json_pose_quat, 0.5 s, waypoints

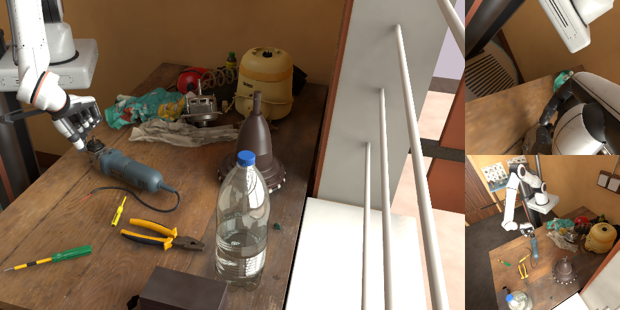R 201 -402 827, 29 2 -96, -6 100 1, 0, tips 24 53 155, 26 80 157, 9 61 98, -13 57 87, -30 57 79. Base. Camera 442 -1478 1511, 14 81 -56, 99 -15 3
{"arm": {"position": [0.201, -0.402, 0.827], "rotation": [0.149, -0.029, 0.988, 0.007], "gripper": 0.000, "thumb": [0.024, 0.053, 0.155], "index": [0.026, 0.080, 0.157], "middle": [0.009, 0.061, 0.098], "ring": [-0.013, 0.057, 0.087], "little": [-0.030, 0.057, 0.079]}, "base": [0.000, 0.000, 0.000]}

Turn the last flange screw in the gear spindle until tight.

{"arm": {"position": [0.202, -0.402, 0.826], "rotation": [0.141, -0.243, 0.959, 0.039], "index": [0.026, 0.080, 0.156], "middle": [0.009, 0.062, 0.105], "ring": [-0.014, 0.056, 0.093], "little": [-0.030, 0.056, 0.084]}}
